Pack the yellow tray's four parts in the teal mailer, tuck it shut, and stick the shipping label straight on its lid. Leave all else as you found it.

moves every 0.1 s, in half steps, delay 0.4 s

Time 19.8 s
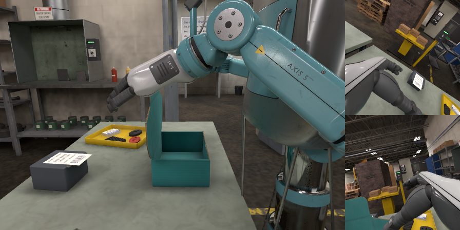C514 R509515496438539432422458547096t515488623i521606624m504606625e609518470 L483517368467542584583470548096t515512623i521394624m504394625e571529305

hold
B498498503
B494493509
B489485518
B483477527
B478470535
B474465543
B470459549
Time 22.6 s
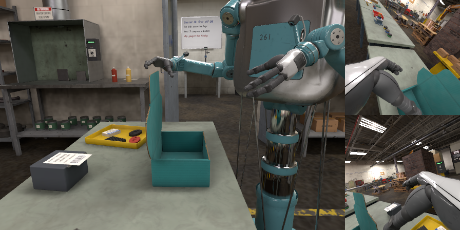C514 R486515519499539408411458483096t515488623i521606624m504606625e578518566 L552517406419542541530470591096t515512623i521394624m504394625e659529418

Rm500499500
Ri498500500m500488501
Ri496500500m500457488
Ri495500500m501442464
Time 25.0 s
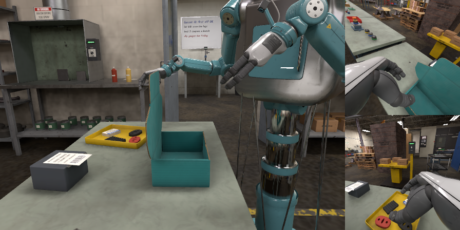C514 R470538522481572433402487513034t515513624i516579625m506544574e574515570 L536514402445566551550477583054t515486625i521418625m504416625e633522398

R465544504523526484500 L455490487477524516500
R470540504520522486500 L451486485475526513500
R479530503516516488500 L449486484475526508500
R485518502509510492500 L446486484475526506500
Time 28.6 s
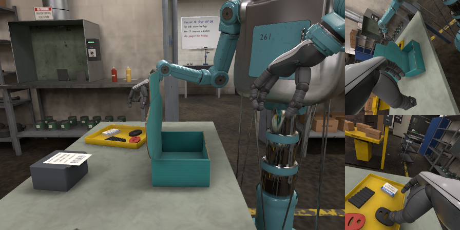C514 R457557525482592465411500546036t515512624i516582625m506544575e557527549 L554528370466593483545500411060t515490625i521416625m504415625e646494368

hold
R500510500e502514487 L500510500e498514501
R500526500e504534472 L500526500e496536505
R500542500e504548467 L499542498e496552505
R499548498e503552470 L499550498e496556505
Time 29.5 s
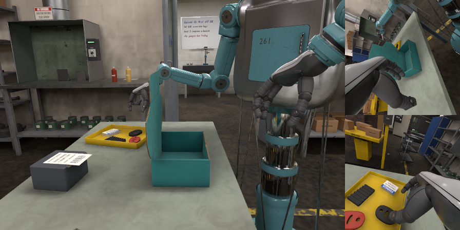C514 R457564525482592465411500546036t515512624i516582625m506544575e558535543 L554535369466593483544500410060t515490625i521416625m504415625e645504369

hold
hold
hold
hold
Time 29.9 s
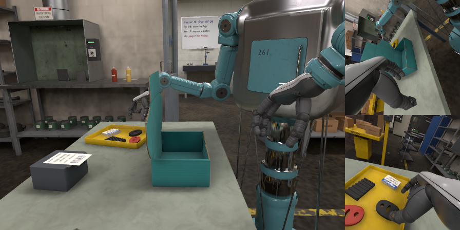C514 R457572525482592465411500546036t515512624i516582625m506544575e558545538 L554543370467593483544500410060t515490625i521416625m504415625e645514369

R497526490e501498513
R494550483500498500500e498494527
R494558483e497494525
R495558484e497498507
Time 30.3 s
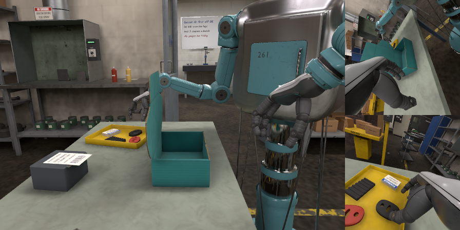C514 R457572525482592465411500546036t515512624i516582625m506544575e558544538 L554543370466593483544500410060t515490625i521416625m504415625e645513369

R497550490e499502491
R500538496
R502522499
hold
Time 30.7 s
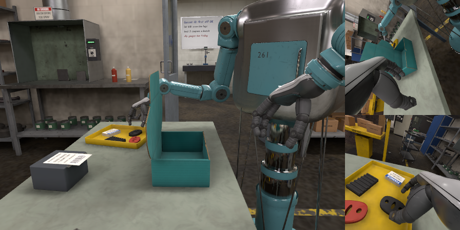C514 R456580523482592465411500545036t515512624i516582625m506544575e558544542 L554543370466593483544500410060t515490625i521416625m504415625e645514369

Ri499500500
R500506500 L498502501
Rt499503500i500497500
R500504500t499509500i500492500
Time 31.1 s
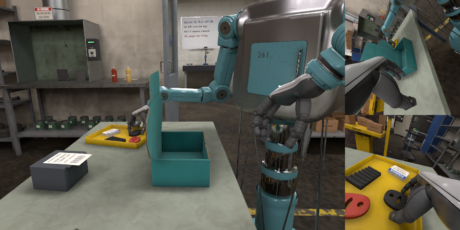C514 R455588521482592465411500545036t516512624i516582625m506544575e558544540 L554543370466593483544500410060t515490625i521416625m504415625e645513369

R500502500t499512500i500488500
R500500500i500488500
Rt499505500i500499500
Rt500502499i501497499m500500499
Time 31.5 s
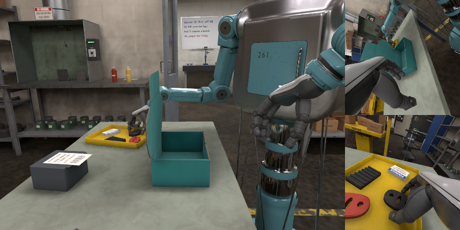C514 R455588521482592465411500545036t516512624i515581625m506544575e558544540 L554543370466593483544500410060t515490625i521416625m504415625e645514369

Rt500506498i501492498m500500497
Rt500504499i501493499
Rt500503500i500496500m500500497
Rt500506499i500495499m500500497
Rt500503500i500497500m500500497
Rt500506499i501494499m500500497
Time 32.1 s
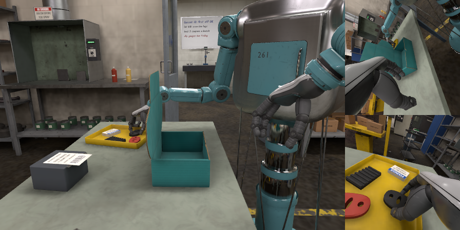C514 R455588521482592465411500545023t516519624i516572625m506544573e558544540 L554543370466593483544500410060t515490625i521416625m504415625e645514369

Rm500500497
Rm500500497
hold
hold
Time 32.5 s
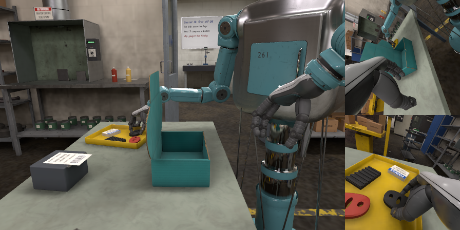C514 R455588521482592465411500545024t516519624i515572625m506544569e558544540 L554543370466593483544500410060t515490625i521416625m504415625e645514369

Re495494522
Re488482554
Re479472573
Rt500507499i500493499m500501499e472464578
Rt500508499i500491498m500501498e467458573
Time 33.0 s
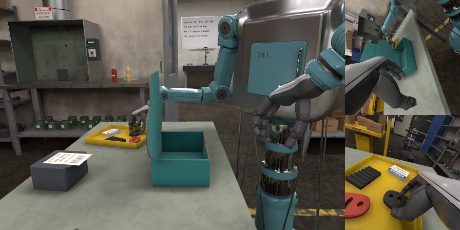C514 R455588521482592465411500545023t516520624i516572625m506544566e558543542 L554543370466593483544500410060t515490625i521416625m504415625e645514369

Rt501510499i501490498m500501498e463454567
Rt501508499i501492499m500500498e459450560
Rt501507499i501493499e453446554
Rt500505499i500494499e451444546
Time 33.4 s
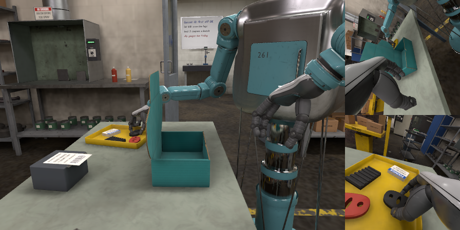C514 R455588521482592465411500545023t516520624i516572625m506544566e554539554 L554543370466593483544500410060t515490625i521416625m504415625e645514369

Rm500500501e448442538
Re446442530
R500480500e460446526
R503452498e477452528
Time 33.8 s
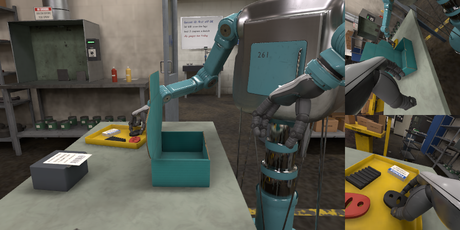C514 R455588521482592465411500545023t516520624i515572625m506545563e542525569 L554543370466593483544500410060t515490625i521416625m504415625e645514369

R519430489497496502500i501495499m500500501
R538420477496492505500t500507499i501494499
R559432467495488510500t500508499i501493499
R580454459491484517500t500509499i501491499m500500499
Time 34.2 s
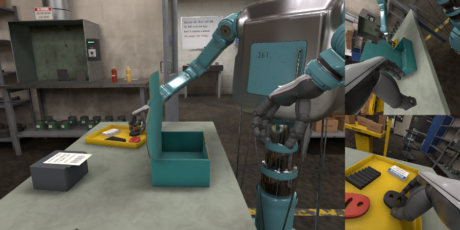C514 R455585521482592465411500545024t516519624i515571625m506545564e534513576 L554543370466593483544500410060t515490625i521416625m504415625e645514369

R592472463488484523500t500510498i501490498e590520521
R593480472485486530500t501511498i502488497m500500498e613528514
R595484483485486533500t501513498i502487497
R594486490485488533500
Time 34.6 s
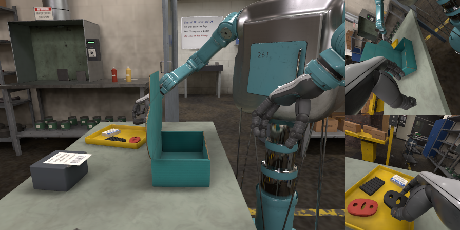C514 R465570516479590461408496539023t516520624i515572625m506545565e542509583 L554543370466593483544500410060t515490625i521416625m504415625e645514369

R597486486486488532500
R599488478488488531500e675518442
R590492455492488526500e641516432
R573496428497488518500e580520443
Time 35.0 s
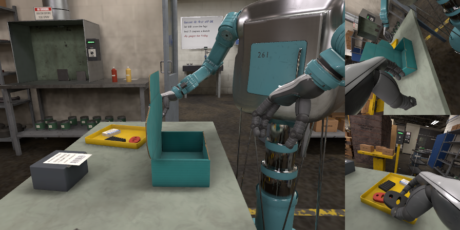C514 R485565510466579449407479531023t516520624i515571625m506545563e570515584 L554543370466593483544500410060t515490625i521416625m504415625e645514369

R543498409499490510500e517534459
R516498399501494502500e476550463
R502500394504496495500e447560459
R496500393509494488500
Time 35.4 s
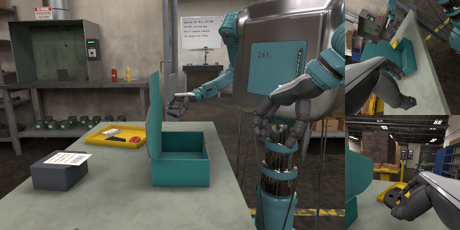C514 R502562505456568442410464526022t516520624i515571625m506545563e595517574 L554543370466593483544500410060t515490625i521416625m504415625e645513369

R492500393514494480500
R492500393517494474500
R494500396517494471500e406558410
R494500401519494470500e395546402
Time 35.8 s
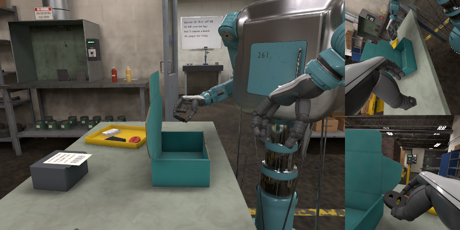C514 R508562483456567440410461521022t516520624i515571625m506545563e593528565 L554543370466593483544500410060t515490625i521416625m504415625e645514369

R491500400519494470500e388532392
R491498396516496469500e386514384
R491498396515496475500e389496389
R492498397512494481500e401482401
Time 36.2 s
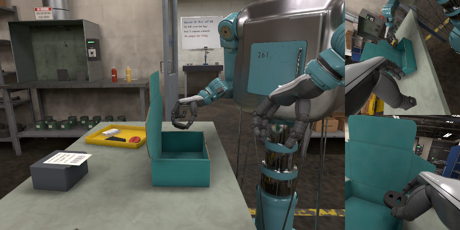C514 R507563458474582449403478513022t516520624i515571625m506545563e569544543 L554543370466593483544500410060t515490625i521416625m504415625e645514369

R493498415507496489500e423476423
R494498440503498493500e449478447
R497498467e472488473
R499498487t502512498i501489498
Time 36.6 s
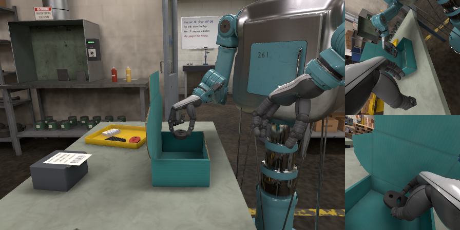C514 R506563435493591459400496508022t516520624i515571625m506545563e546544519 L554543370466593483544500410060t515490625i521416625m504415625e645514369

Rt502508499i501493499
Rt501505499i500496499
Ri500495499m500500501
R500518500e493498509
